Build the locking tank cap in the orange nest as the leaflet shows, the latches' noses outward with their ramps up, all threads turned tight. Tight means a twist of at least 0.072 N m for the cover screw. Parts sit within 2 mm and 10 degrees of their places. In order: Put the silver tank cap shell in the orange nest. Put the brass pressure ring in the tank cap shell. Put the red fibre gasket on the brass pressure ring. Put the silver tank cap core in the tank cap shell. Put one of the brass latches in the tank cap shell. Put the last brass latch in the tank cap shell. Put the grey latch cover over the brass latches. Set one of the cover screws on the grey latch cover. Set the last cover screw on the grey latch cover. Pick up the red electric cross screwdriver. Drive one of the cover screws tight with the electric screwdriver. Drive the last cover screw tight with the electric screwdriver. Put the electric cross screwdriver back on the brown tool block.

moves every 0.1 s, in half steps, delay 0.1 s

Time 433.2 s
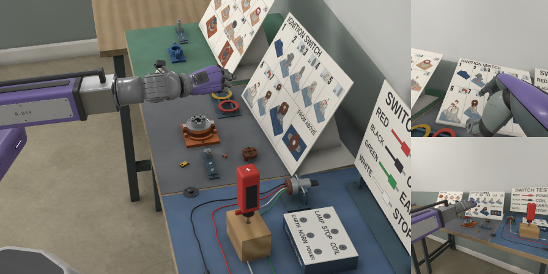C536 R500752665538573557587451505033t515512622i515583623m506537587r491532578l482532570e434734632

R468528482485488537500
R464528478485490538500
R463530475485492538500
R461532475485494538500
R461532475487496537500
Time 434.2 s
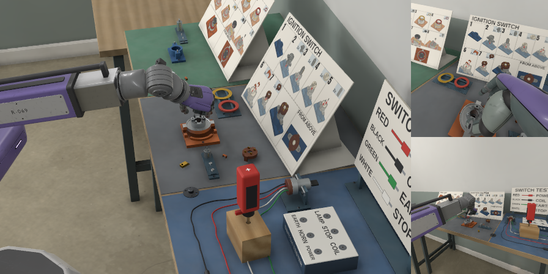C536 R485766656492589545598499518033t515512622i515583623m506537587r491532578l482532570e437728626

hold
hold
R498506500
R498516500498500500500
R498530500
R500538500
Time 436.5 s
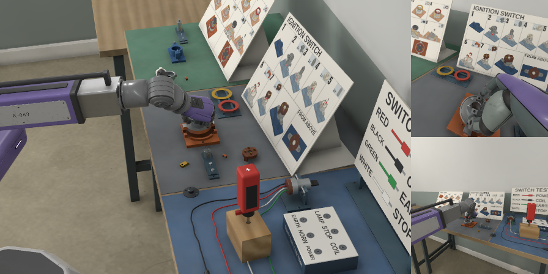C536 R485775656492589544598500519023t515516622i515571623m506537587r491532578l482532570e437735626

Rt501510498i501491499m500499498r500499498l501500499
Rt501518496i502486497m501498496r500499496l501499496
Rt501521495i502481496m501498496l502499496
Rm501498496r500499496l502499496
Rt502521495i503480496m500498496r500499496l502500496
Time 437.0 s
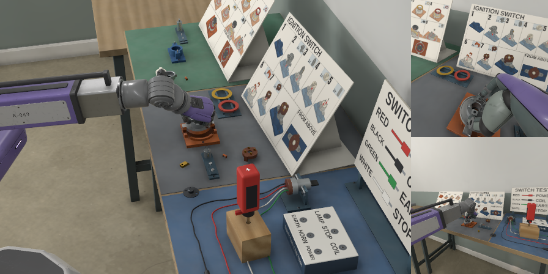C536 R485775656492589544598500519019t515518622i515569623m507535583r491531575l483531566e437735626

Rm500498496r500499496l501500496
Rm500499496r500499496l501499496
Rm500499496r500499496l501499496
R498492498m500499496r500499496
R498482498m500499496r500499496l500500498
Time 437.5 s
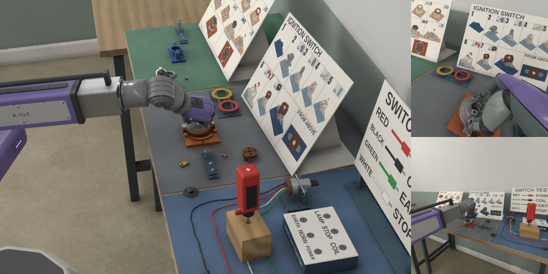C536 R485775656492589544598500519018t515518622i516569623m507533577r492529570l484530560e437735626

R498472496m500499496r500499496
R501468490498498500500
R504476486m500500497r500500496l500501499
R504496486498496500500
R501508490
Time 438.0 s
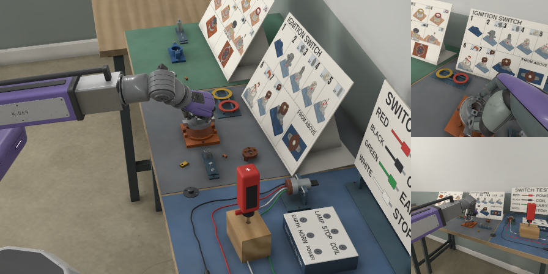C536 R486770654491590543598500520018t515518622i516569623m507532572r492529566l483531557e439730625

Rm500500498r500500497
R498500498
hold
hold
R498500498
R498506498498502500500
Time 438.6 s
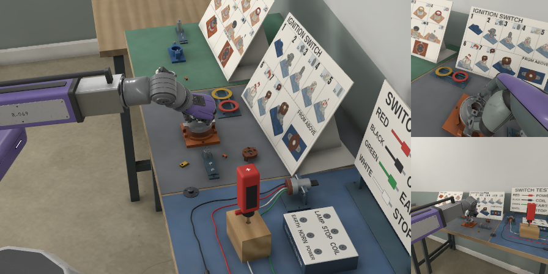C536 R486772653491590543598500521018t515518622i516569623m507532570r492529564l483531557e439732624

R498508498
R498508500500504500500
R498510500
R498512498
R498512498
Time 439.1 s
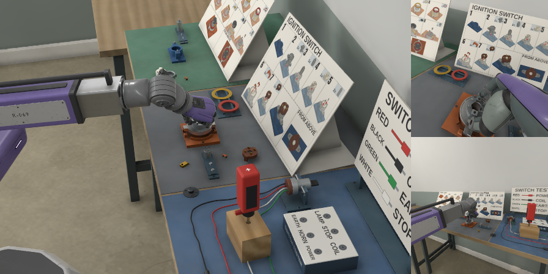C536 R486775653492590542598500519018t515518622i516569623m507532570r492529564l483531557e438734625

R498510498
Rt503521495
R498500498
hold
hold
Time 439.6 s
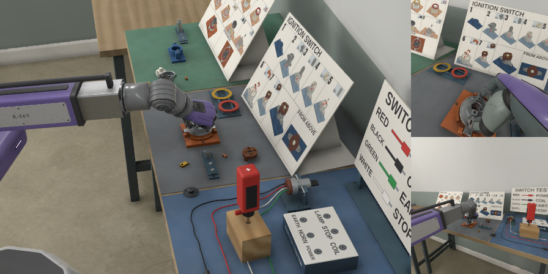C536 R486777653492590542598500519018t515518622i516569623m507532570r492529564l483531557e438736625

hold
R498498500t502511498i501490498r500500499
Rt500501500i500501500r500500499l500500499
Rt500499500r499500500l500500499
Rr499500500l500500501
Rt500499500i500501500r500500501l500500501
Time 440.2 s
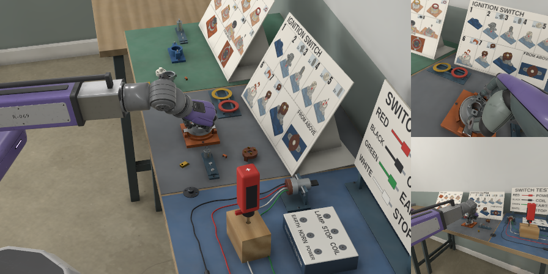C536 R486777653492590542598500519021t515515622i516571623m507532570r492528565l482531556e438736625

Rt500499500r501500500
Rt500495500i500505500m500500501r501500500
Rt500493500i500510500m500500506r500500504l501500505
Rt500493500i500511500m500502511r499502509l500501509
Rt500497500m500502509l500500506
Rt500501500m499503509r500501505l500501508
Ri499501500m499503507r500501503
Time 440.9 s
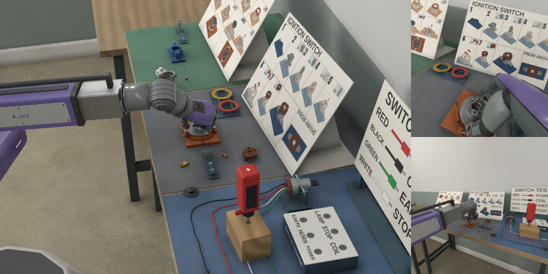C536 R486777653492590542598500519034t515509622i516583623m507534581r492530574l482531564e438736625

Rt500503500r500501503l500501506
Rr500501503l500501502
Rl500501502
Rm500500501r500500501l500501502
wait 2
R498486498
R498472500t500497500i500503500
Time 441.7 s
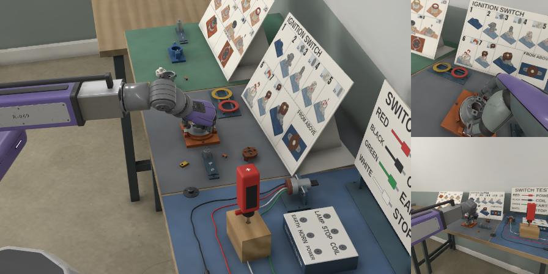C536 R486776653492590542598500519033t515512622i515583623m506536587r492531579l482533570e438735625

R499454506t500493499i500506499
R504444517t500492500i500507499
R515440544502504500500
R523448573504508500500
R531464596504510498500
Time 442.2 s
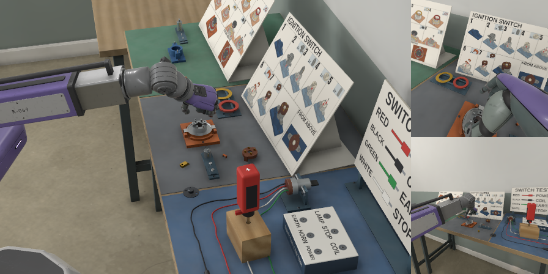C536 R489764661493590543599500516044t515504622i515590622m506536587r492531579l482533570e441725632

R534480605504510498500
R535496607506510499500
R535508607506510501500
R534522605506510501500
R532532599506510499500
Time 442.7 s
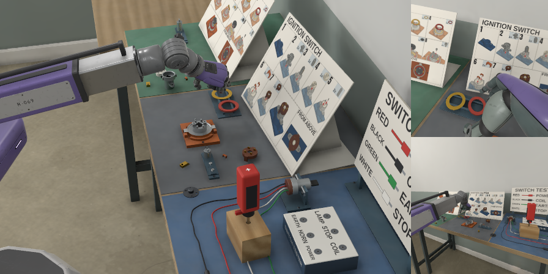C536 R498764688496588547600501508045t515504622i515591622m506536587r492531579l482533570e448726655

R526544584504510498500
R520552565504508498500
R512548538
R504536517
R500518504
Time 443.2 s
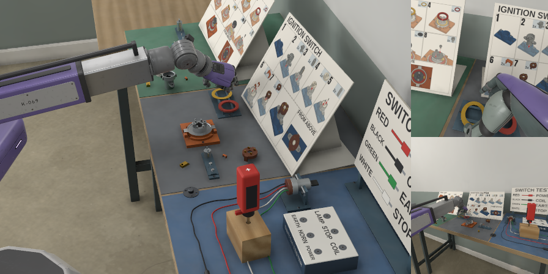C536 R503775702499587549600500503045t515504622i515591622m506536587r492531579l482533570e451735667

hold
hold
hold
R498508496
R498518496
R498522498
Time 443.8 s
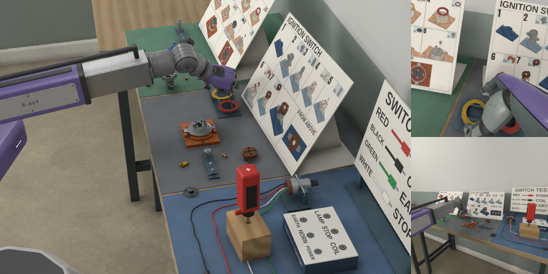C536 R503777702499587549600500503045t515504622i515591622m506536587r492531579l482533570e451737667

R498520498
hold
R498504498
hold
Rt500504500i500497501
Rt500506500i500495501
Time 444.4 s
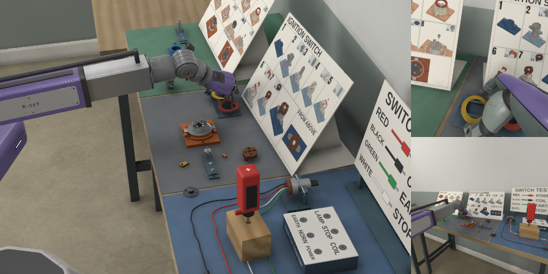C536 R503781702499587549600500503045t515504622i515591622m506536587r492531579l482533570e451741667

hold
Ri500495501
Ri500494500
hold
Rt500501500i500495500
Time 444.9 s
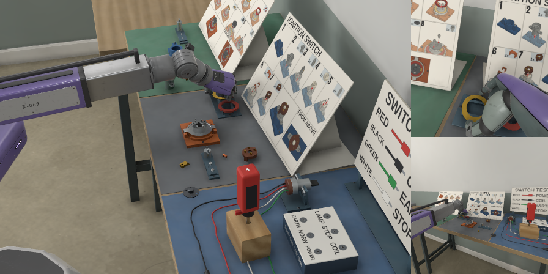C536 R503781702499587549600500503035t515509622i515582623m506536587r492531579l482533570e451741667

Rt500502499i500499500
Rt500503499
Ri500494500m500500499r500500499
Rt500506500i500489500m500499496r500499496l501499497
Rm500498496l501499496
Rt500507500i500491500m500498496r500499496
Rt500507499i501493499m500498496r500499496l501499496
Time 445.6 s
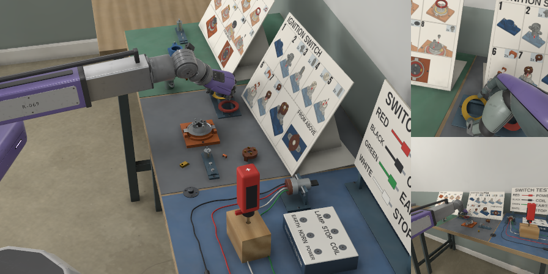C536 R503781702499587549600500503026t516514622i515574623m506535583r492531576l482532567e451740667

Rm500498496r500499496l501499496
Ri500493499m501499496r500499496
Rm501499496r500499496l501500497
R498498500m500499496r500499496l501500497
R496486498
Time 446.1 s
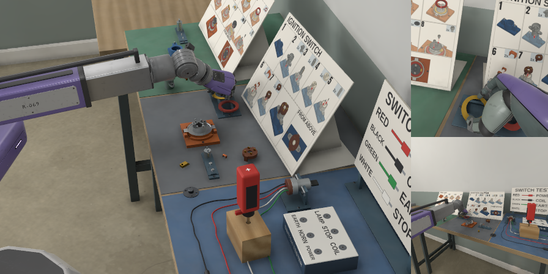C536 R503781702499587549600500503022t517516622i515573623m507533578r492529571l483531562e451740667

R495470489m500500497r500500496l500500498
R488452466
R477442439
R468446414
R462456395m500500499r500500498
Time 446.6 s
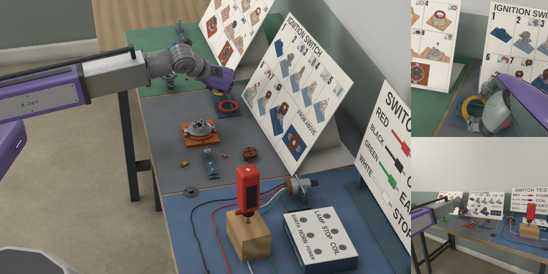C536 R500772694499587549600500503022t516516622i515573623m507532574r492529567l483531559e447732658

R459470388
R458480384
R458490382
R459498386
R466506401
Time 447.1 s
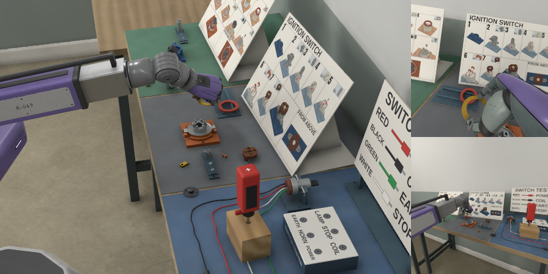C536 R490766667499587550600499503022t516516622i515573623m507532573r492529566l483531559e437729635

R473512422
R482518447
R488520468
R494514485
R497504496500502500500
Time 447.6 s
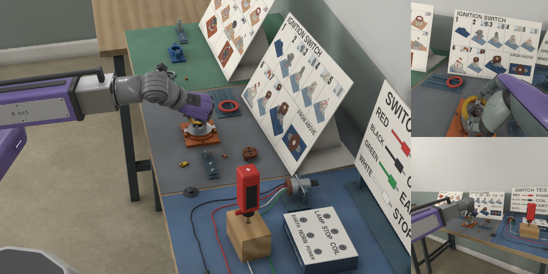C536 R486770652499587550600500503022t516516622i515573623m507532573r492529566l483531559e433732625

hold
hold
hold
R500500500502498500500
R500504500
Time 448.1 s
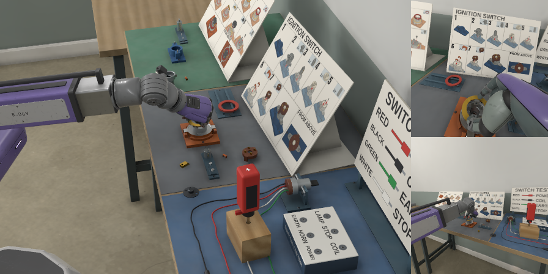C536 R486771653499587550600500502022t516516622i515573623m507532573r492529566l483531559e433733625

R500510498
R498516498
R498520498
R498520500
R498518498
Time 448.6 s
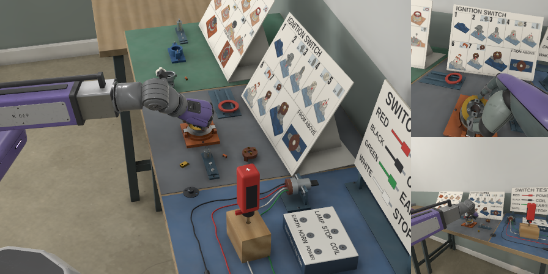C536 R486775653499586550600500503022t516516622i515573623m507532573r492529566l483531559e434735625

R498516498
R498510498
hold
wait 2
Rt500504500i501495500m500500501r499501499l501500502
Rt499500500i500502500m500500505r499500503l500501506
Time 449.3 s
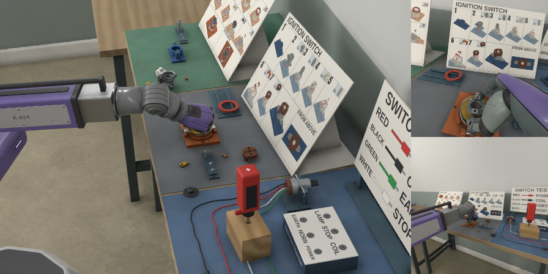C536 R486778652499586550600500503022t516516622i515573623m507532573r492529566l483531559e434738625

Rt499495500i500510500m499503511r499502509l500500507
Rt499494500i500513500m499502508r499502507l500501509
Rt500494500r500502505l500501505
Rm500501503r500501503l500502504
Rm500501503r500500502l500501502
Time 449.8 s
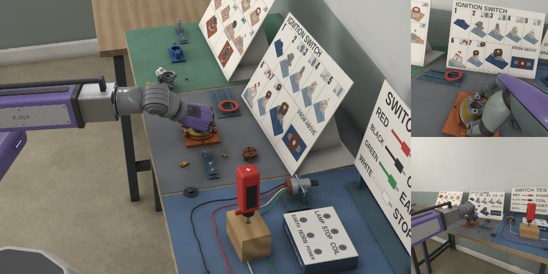C536 R486777652499586550600500503035t515510622i515585623m506534582r491531576l482531567e434738625

Rm500501503r500500502l500501502
Rm500501503l500500502
Rm500501502
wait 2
R498488500
R498476500t500498500i500502500
R500464502t500495500i500505499
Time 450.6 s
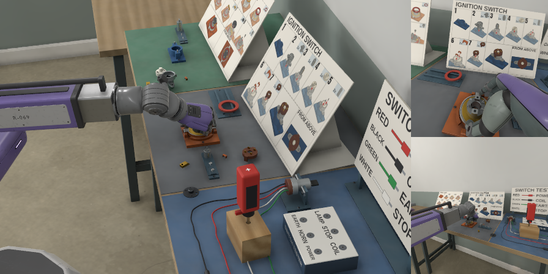C536 R486776653499586550600500503037t515509622i515586623m506536587r491531578l482532570e434737625

R503458506500502500500t500494500i500506499
R517460526500506500500i500505499
R532470550500512500500
R548484572500518500500
R554498583500522500500
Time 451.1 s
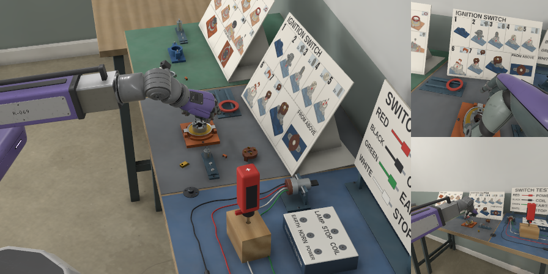C536 R490768659501587550600500497046t515503622i515592622m506536587r491531578l482532570e438730634

R558512590500524498500
R556520585500522498500t500499500
R549528577500520498500
R541530561498516498500
R525530539498510498500
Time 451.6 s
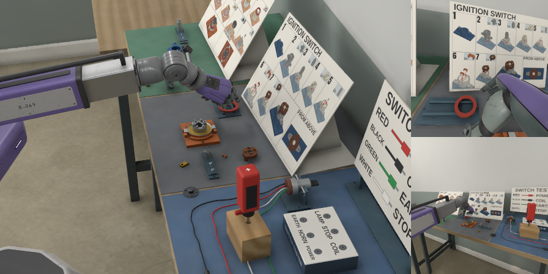C536 R504773680510587549598500479047t515502622i515593622m506536587r491531578l482532570e447734655

R512524520500506500500
R501514506
hold
hold
hold
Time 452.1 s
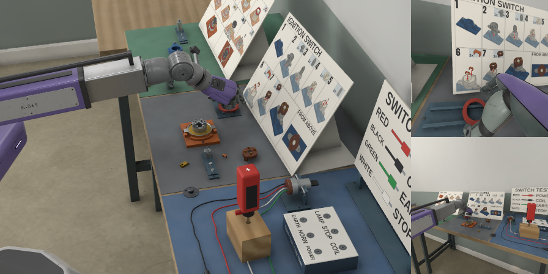C536 R507777684512587548597500476047t515502622i515593622m506536587r491531578l482532570e448737658

R500508498
R500518498
R500524498
R498520498
R498512498
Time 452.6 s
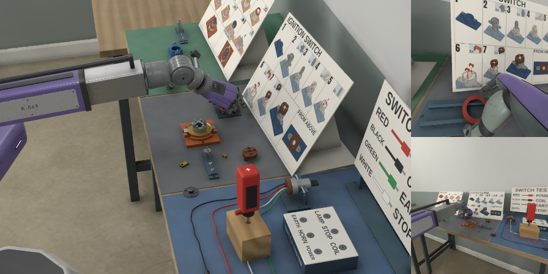C536 R507781684512587548597500476047t515502622i515593622m506536587r491531578l482532570e449740658

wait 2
Rt500502500i500498500
Rt500505500i500495501
Ri500497501
Rt500504500i500499500
Rt500503500i500497500
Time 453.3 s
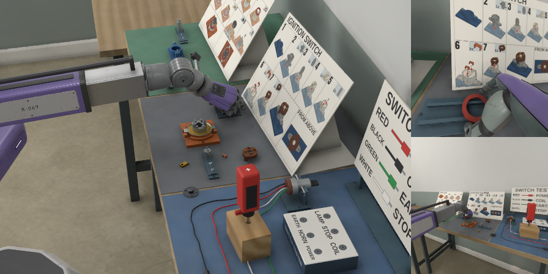C536 R507782684512587548597500476041t515506622i515589622m506536587r491531578l482532570e449742658

Ri500495501
Rt500502500
Ri500494500
Rt500502500i500494500
Rt500501500i500499500
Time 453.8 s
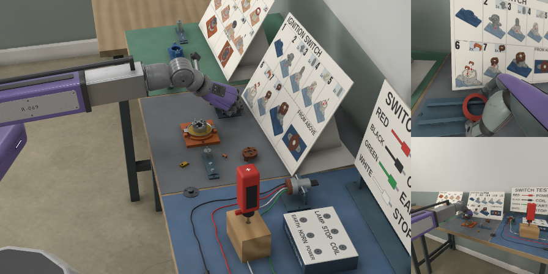C536 R507782684512587548597500476036t515508622i515583623m506536587r491531578l482532570e449742658

Rt500504500i500496500m500500499r500500499
Rt500507500i500493501m500498496r500499496l501499497
Rl502499496
Rt500509499i500490500m500498496r500499496
Rm500498496r500499496l502500496
Rm500498496r500499496l501499496
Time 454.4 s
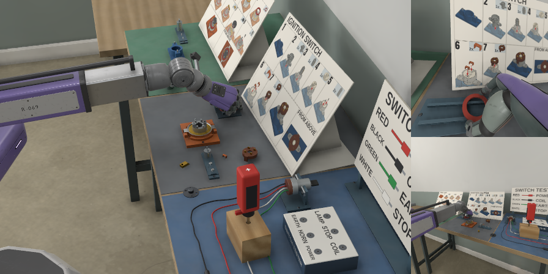C536 R507782684512587548597500476034t515509622i515582623m506534583r492531575l483531566e449742658

Rm500499496r500499496l501499496
Ri501490500m500499496r500499496l501500497
R498490498m500499496r500499496
R497478496
R488460482m500500497r500500496l500501499
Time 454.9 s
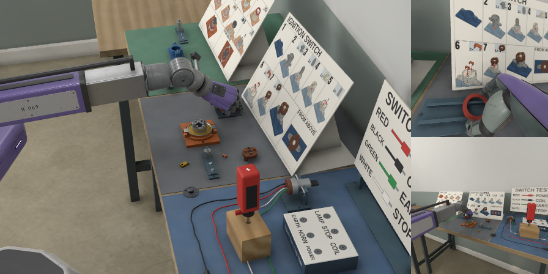C536 R507781684512587548597500476032t515510622i515582623m506532576r492529570l484531561e449740658

R472446462
R457442440500502498500
R443452421m500501498r500500497
R435466407
R433482407
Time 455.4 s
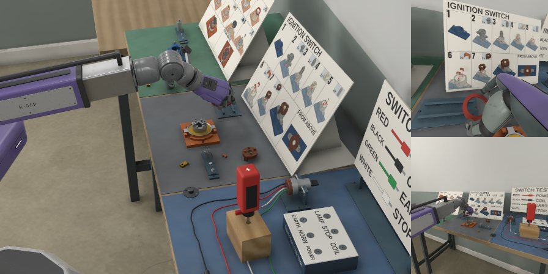C536 R498770671513587548597499475032t515510622i515582623m507532573r492529567l483531559e437731646

R440494416
R450504431
R466510449
R478516467
R486516480
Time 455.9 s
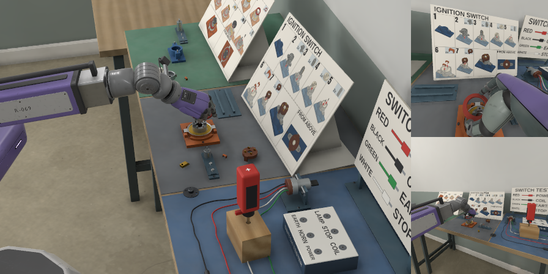C536 R486770654513587548597499475032t515510622i515582623m507533572r492529567l483531559e427733633

hold
hold
hold
R500502500500498502500
R500506500
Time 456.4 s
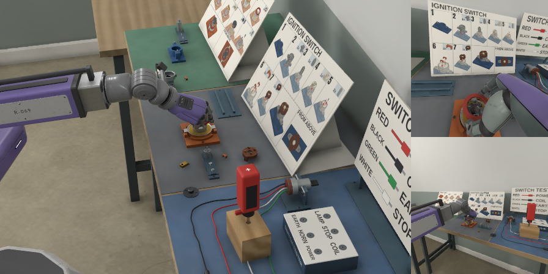C536 R485772653512587548597500475032t515510622i515582623m507533572r492529567l483531559e426734632

R498510500
R498514500502500502500
R498516500
R498518498500500500500
R498516498
